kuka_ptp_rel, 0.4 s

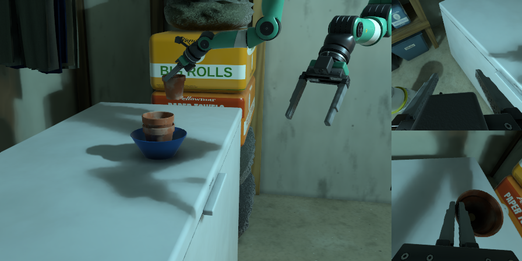R joints 67 -1 87 -18 -39 -159, 129 -621 1043, 11 -76 -64, -98 -19 5, 6. L joints 0 21 73 0 -52 0, 544 200 1092, 68 0 -73, 0 -100 0, 80. Torso joints 638. Base. Camera 1383 582 1318, -74 -62 -28, -64 77 -1

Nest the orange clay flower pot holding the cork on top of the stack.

R: PTP_REL {A1 -12.99, A2 -5.36, A3 11.50, A4 1.14, A5 -6.27, A6 -1.16}
R: GRIP(0.0)
